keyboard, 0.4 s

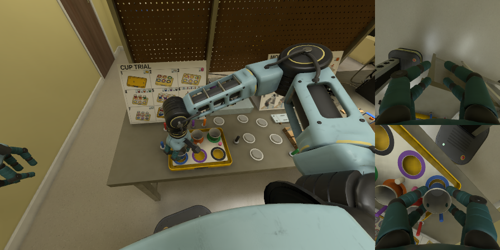R -30 474 237, 0 100 0, -67 0 -75, 32, tips 19 -25 130, 19 23 131, -19 24 131, -19 -25 130. L -509 405 133, 0 100 0, -47 0 88, 24, tips 19 20 131, 19 -20 131, -19 -20 131, -19 20 131. Base. Head -18 52. Camera 566, 0 79 61, 100 0 0

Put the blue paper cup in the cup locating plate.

R> a1 f35 w1 x15
